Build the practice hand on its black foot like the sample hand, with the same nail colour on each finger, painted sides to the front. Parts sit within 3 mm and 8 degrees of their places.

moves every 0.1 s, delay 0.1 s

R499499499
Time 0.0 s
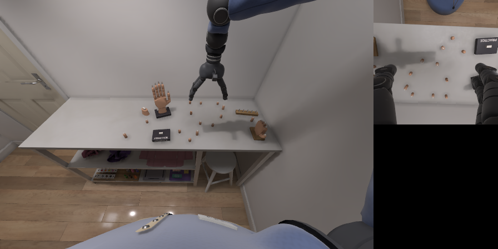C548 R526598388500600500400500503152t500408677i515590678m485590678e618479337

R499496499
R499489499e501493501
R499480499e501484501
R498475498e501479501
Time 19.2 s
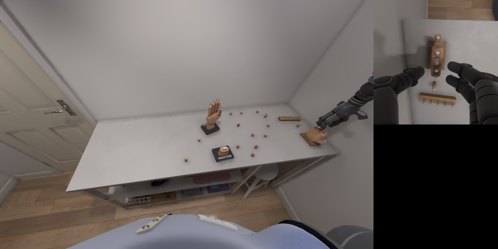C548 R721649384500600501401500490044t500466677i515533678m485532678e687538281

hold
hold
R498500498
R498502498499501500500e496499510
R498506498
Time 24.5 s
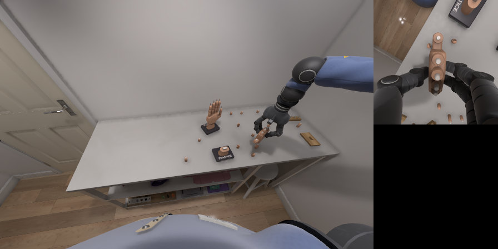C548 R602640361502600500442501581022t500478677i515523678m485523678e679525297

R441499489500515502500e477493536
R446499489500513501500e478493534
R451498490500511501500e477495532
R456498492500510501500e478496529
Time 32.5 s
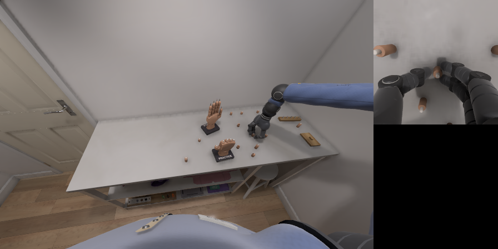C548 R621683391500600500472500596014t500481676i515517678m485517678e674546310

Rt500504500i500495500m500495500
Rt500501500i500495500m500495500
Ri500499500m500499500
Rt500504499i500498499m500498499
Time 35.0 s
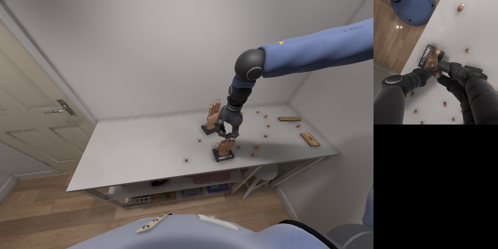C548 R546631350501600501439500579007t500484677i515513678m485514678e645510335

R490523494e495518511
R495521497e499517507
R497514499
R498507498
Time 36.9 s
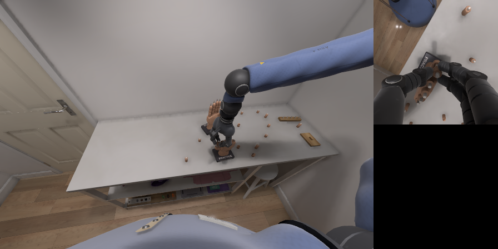C548 R543646348500600501438500578007t500484677i515513678m485514678e641520341

R499503499
R499501499
R498501499
R498501499
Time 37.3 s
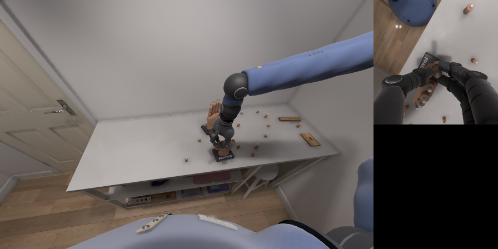C548 R543648348500600501438499578007t500484677i515513678m485514678e641521341

R499502499
R500502499
R500502499
R499501499
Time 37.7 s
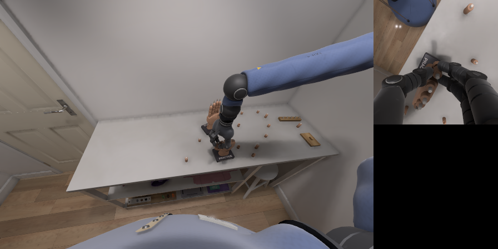C548 R543649348500600501438499578006t500484677i515512678m485514678e641522342

hold
hold
R499497499
R499495499
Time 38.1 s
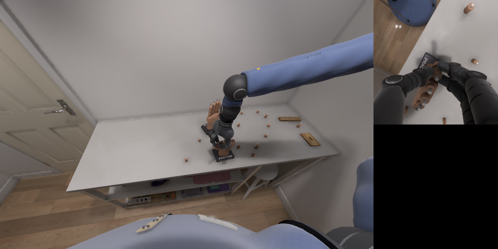C548 R543649348500600501438499578006t500484677i515512678m485514679e641522342

R499494499t500504498i500499500m500495498
R498493499e502494497
R498490500
R498486501
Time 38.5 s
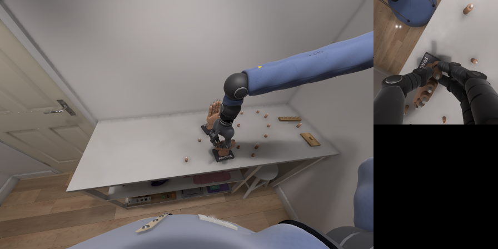C548 R543647348500600501438499578006t500485676i515512678m485513678e641519341

R499485501
R499486501t500502499m500497499
R499492500
R499497499
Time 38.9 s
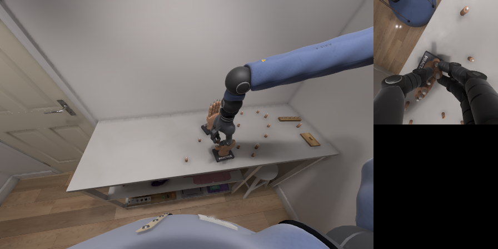C548 R543641349500600501438499578006t500484676i515513679m485513678e642516339

hold
hold
R499502498499500501500
R499506497498500502500
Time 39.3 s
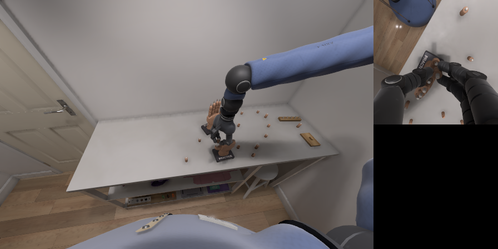C548 R543642349500600500438500578006t500484676i515513679m485513678e642517339

R500510497498500502500
R500512498499500502500
R499510498
R498507498
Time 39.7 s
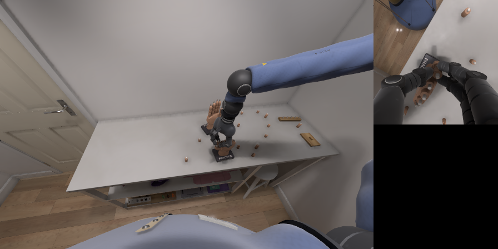C548 R543647348497600498438500578006t500484676i515513679m485513678e644522339

R498504499500500500500
R499502499
R500501499
R499501499
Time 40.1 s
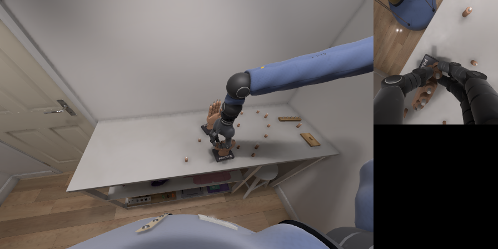C548 R543649348497600498438500578006t500484676i515513679m485513678e645523339

R499501499e502500498
R499502499
R498501499
R498501499
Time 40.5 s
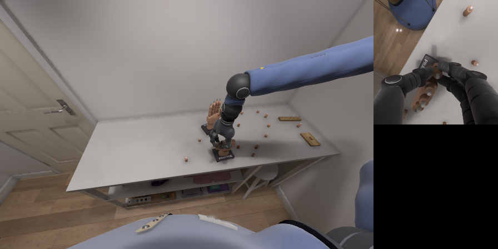C548 R543650348497600498438500578006t500484676i515513679m485513678e644523340

hold
hold
hold
R499501499
R499502499
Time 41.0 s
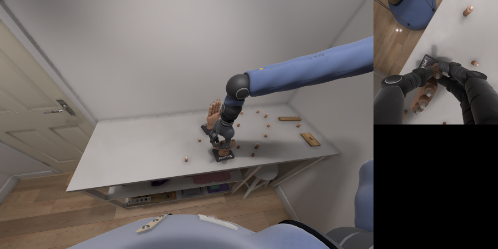C548 R543650348497600498438500578006t500484676i515513679m485513678e644523340

R499501499
Rt500502499i500499499m500499499
Rt500501500m500499500
Rt500499500i500501500m500501500
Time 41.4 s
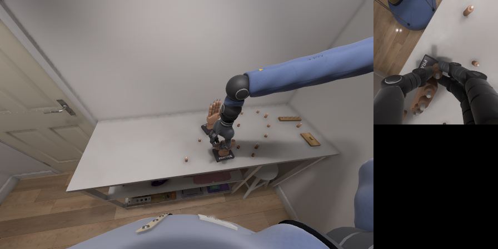C548 R543651348497600498438500578007t500484676i515513678m485513678e644524340

Rt500498500i500502500m500502500
Rt500496500i500504500m500504500
Rt500495500i500505500m500505500
Ri500508500m500507500
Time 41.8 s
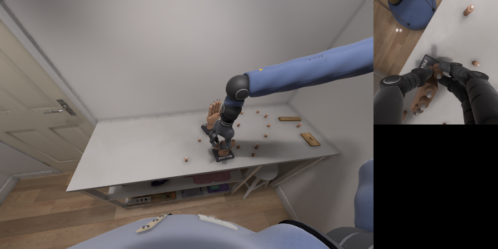C548 R543651348497600498438500578014t500480676i515516678m485516678e644524340

R498499499i500507500m500506500
R498498499t500498500i500507500m500506500
R499490499i500502500m500502500
R500479499500499500500i500499500
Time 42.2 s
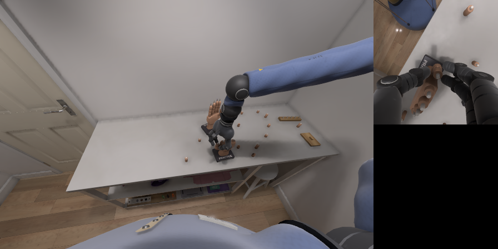C548 R543649348497600498438500578024t500477676i515524678m485523678e644523339

R504466500500496500500m500499500e513479484
R512459502500493500500e519475476
R524465504501486500500e526482469
R535477507501479500500e531493465
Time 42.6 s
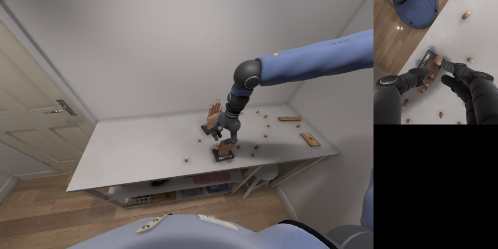C548 R549635349497600499428498569023t500477676i515522678m485522678e652514330

R544488510500474499500e536501463
R550496512500471499500e536509462
R551503512501470499500e532505462
R552510511502470499500e529506463
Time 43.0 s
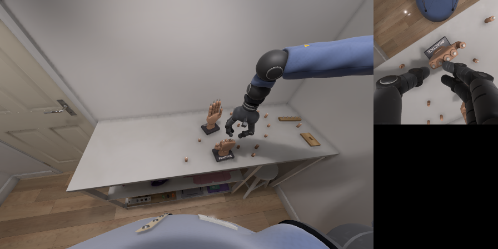C548 R571633355497600498406498533023t500477676i515522678m485522678e666515313

R550514511502470499500e526513467
R551522511501470499500e523520471
R552531511501470498500e523524473
R552537511502470498500e519526477
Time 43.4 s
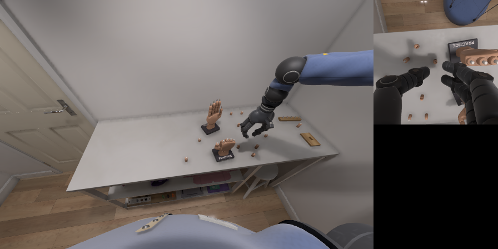C548 R591640360497600499400497494023t500477676i515522678m485522678e674519303

R552544511502469498500e516526480
R547547510502472499500e512523484
R537545508501478499500
R526537506501485498500
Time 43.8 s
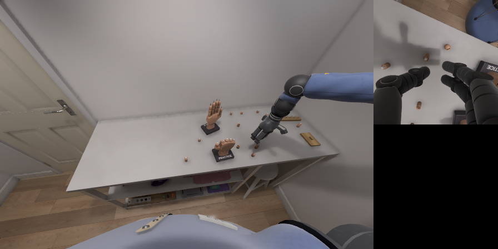C548 R614662366499600499414498449023t500477676i515522678m485522678e681531294

R514526503502491498500e504521498
R504514500502496499500e505520495
R500506499e503512497
hold
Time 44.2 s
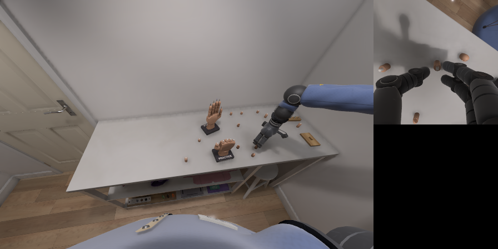C548 R619671366500600500419500442023t500477676i515522678m485522678e683539293

hold
R499499499500500500500
hold
hold
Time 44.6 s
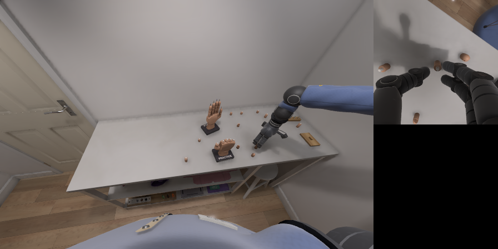C548 R619672367500600500419500442023t500477676i515522678m485522678e683539293

R499502499
R498507499e501512500
R498513499e502519499
R499516499
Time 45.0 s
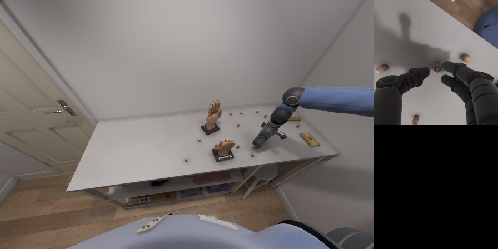C548 R619674367500600500419500442023t500477676i515522678m485522678e683540293

R500513499
R499509499t500504500i500495500m500496500
R499504499
Rt500504500i500495500m500496500
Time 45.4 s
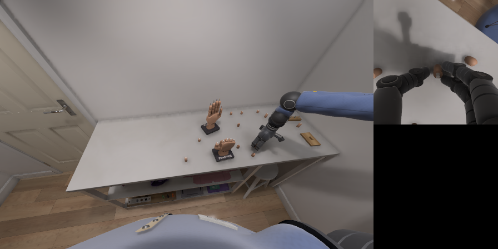C548 R619679366500600500419500442017t500480676i515519678m485519678e683544294

Rt500504500i500494500m500496500
Rt500504500i500495500m500496500
Rt500504500i500494500m500496500
Rt500499500i500494499m500495500
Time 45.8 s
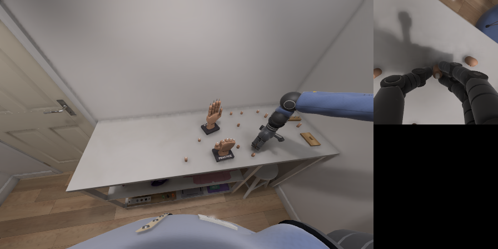C548 R619679367500600500419500442009t500483677i515513679m485516678e683545294

Rt500502499i500498499m500499499
Rt500504498i500498498m500499499
Ri500500499m500500499
R498497499t500504499i500498499
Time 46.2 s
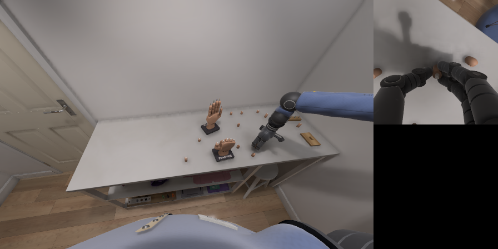C548 R619679366500600500419500442008t500484676i515513678m485515678e683545294

R496490499500498500500
R492480498500494500500m500498499
R483462496500488500500
R473447494500481500500e498478501
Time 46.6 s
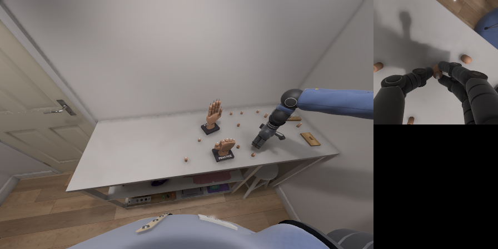C548 R615671366500600500425500434007t500484676i515513678m485515678e683542293

R463436492500473500500e494472506
R455433490500467500500i500497499e490470511
R449433489499463500500i500496499m500497500e486468517
R447438489499461499500e482466522
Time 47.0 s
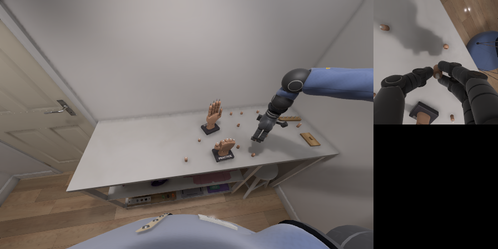C548 R597643362499600501464501407007t500484676i515513678m485515678e679528298

R448456488499461499500e479471526
R448471488499461500500t500504499e476474528
R451485489499463500500e472469529
R458495491499468500500e474475526
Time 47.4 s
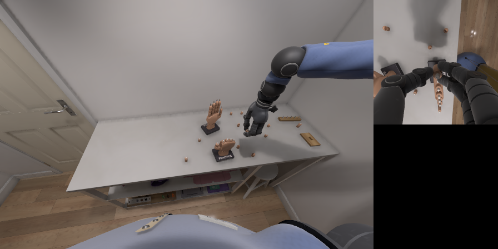C548 R576629357501600501521501402007t500484676i515513678m485515678e667514311

R468499493499476501500e481489519
R477501494499483501500
R487504496499490501500
R494507497500496501500t500502499i500498499m500498499
